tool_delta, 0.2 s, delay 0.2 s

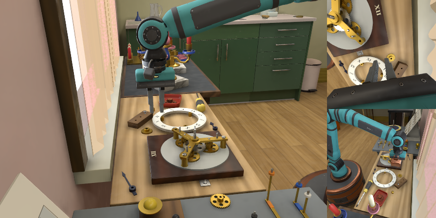R -30 322 762, 1 100 0, -100 1 -9, 19. Camera 417, -1 39 92, 100 3 0

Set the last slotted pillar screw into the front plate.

R399525504500500437500
